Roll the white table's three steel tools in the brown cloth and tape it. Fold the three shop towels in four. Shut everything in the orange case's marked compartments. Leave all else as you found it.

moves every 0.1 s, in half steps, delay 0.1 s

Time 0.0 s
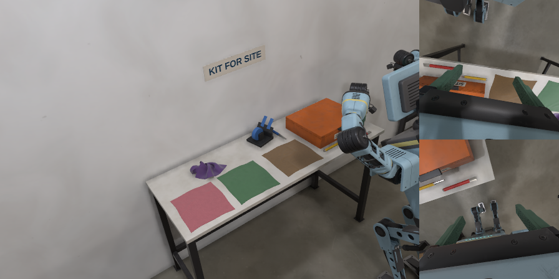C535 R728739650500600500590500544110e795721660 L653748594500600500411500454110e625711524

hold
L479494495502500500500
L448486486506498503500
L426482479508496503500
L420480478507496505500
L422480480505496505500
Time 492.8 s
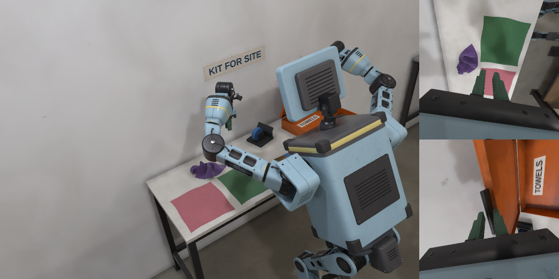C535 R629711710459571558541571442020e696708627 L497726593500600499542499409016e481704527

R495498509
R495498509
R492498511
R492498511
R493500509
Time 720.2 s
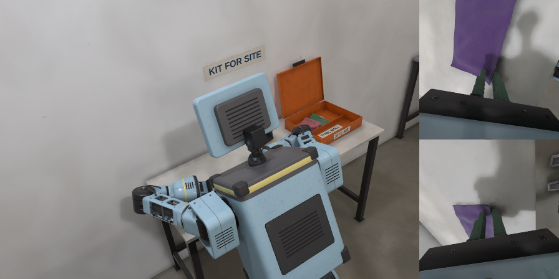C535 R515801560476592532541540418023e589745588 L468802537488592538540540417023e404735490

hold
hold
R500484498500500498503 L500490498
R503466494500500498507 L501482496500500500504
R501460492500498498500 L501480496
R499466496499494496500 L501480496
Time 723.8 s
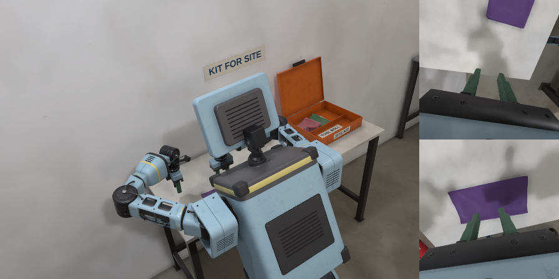C535 R484780563500600500589500545041e558727586 L428771539500600500544500410037e395715470

hold
R503532496500502500500
R505568493
R507586493500504500500
R505578495500504500500
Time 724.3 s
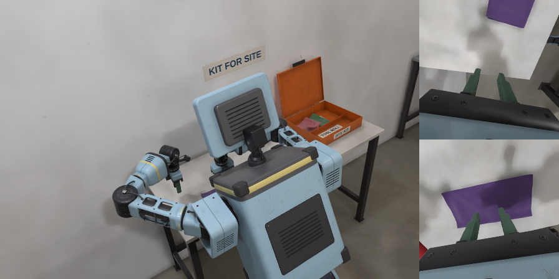C535 R485789562500600500590500545041e558731586 L428771539500600500544500410037e395715470

R503556494
R501534496
R500524498
R502520498
R502518498
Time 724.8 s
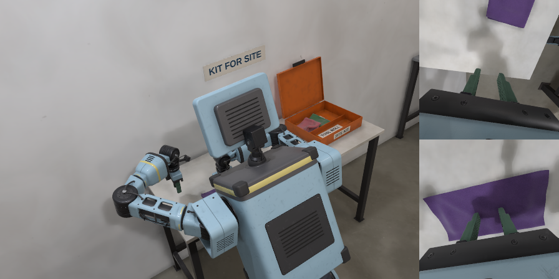C535 R486801561500600500590500543041e558739586 L428771539500600500544500410037e395715470

R500514500
R500508500
hold
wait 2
R500502500
R500504500
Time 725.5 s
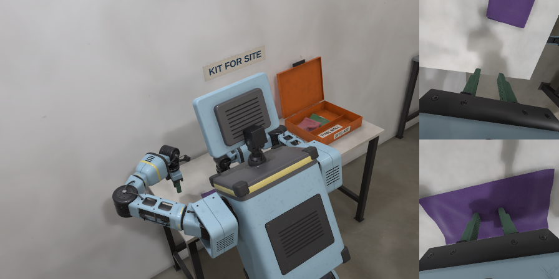C535 R486803561500600500590500543041e558740585 L428771539500600500544500410037e395715470

R500508500
R500508500
R500508500
hold
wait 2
R500508500500500500496
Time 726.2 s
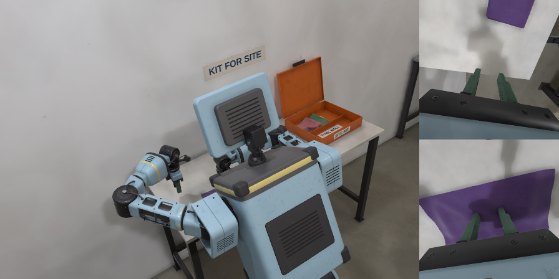C535 R486804561500600500590500543041e558741585 L428771539500600500544500410037e395715470

R500506500
hold
hold
R500508500498500500494
hold
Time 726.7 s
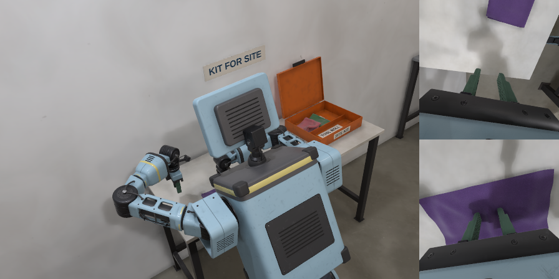C535 R486804561500600500590500543031e558741585 L428771539500600500544500410037e395715470

hold
hold
R500506500500500500495
hold
R500508500
hold
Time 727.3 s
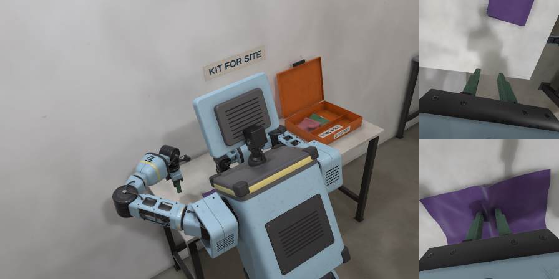C535 R486804561500600500590500543027e558741585 L428771539500600500544500410037e395715470

R502508500500500500495
hold
hold
hold
R500506500498500500494
hold
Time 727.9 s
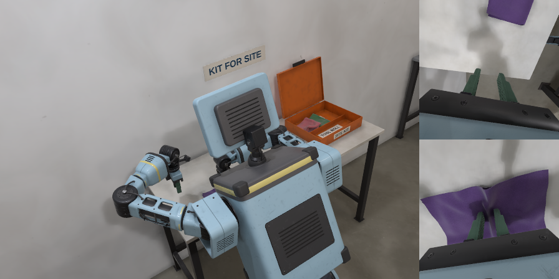C535 R486804561500600500590500543022e558741585 L428771539500600500544500410037e395715470

R500508500
hold
R500508500500500500495
hold
hold
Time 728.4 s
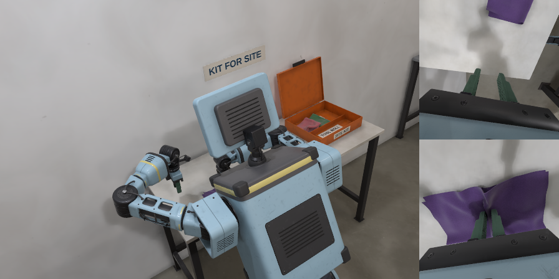C535 R486804561500600500590500543012e558741585 L428771539500600500544500410037e395715470

hold
R500506500500500500494
R500508500500500500494
R502508500500500500495
hold
hold
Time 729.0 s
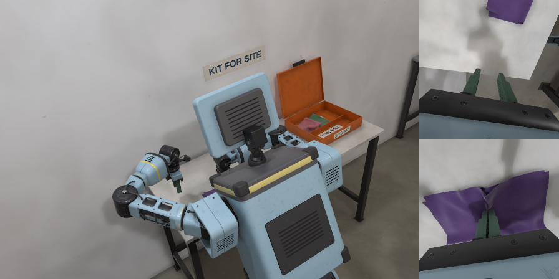C535 R486804561499600500590501543002e558741585 L428771539500600500544500410037e395715470

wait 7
R502506500500500498514
R502506500498502498512
R502506500498502498520
hold
hold
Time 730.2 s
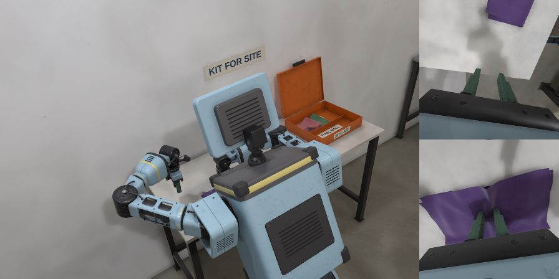C535 R486804561500600500590500543022e558741585 L428771539500600500544500410037e395715470

hold
R502506500500500498509
hold
hold
R500504500
R500504500500500500506
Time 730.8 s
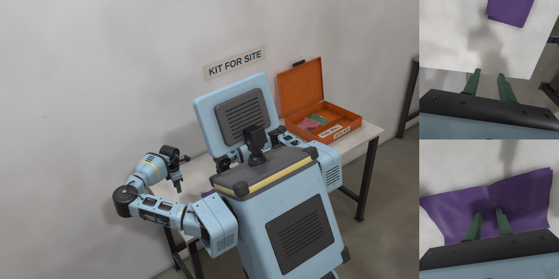C535 R486804561501600500590499543030e558741585 L428771539500600500544500410037e395715470

hold
R500506500
hold
R500504500500500500504
hold
R500506500
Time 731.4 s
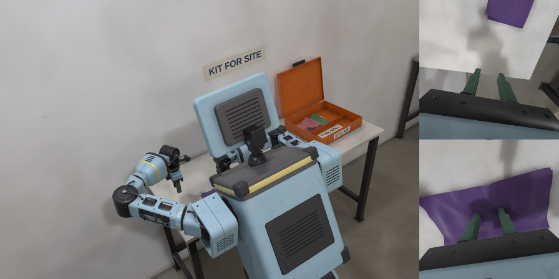C535 R486804561500600500590500543039e558741585 L428771539500600500544500410037e395715470

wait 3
R500498498
R501492496
R501488496
R501486494498500500506
R503490494
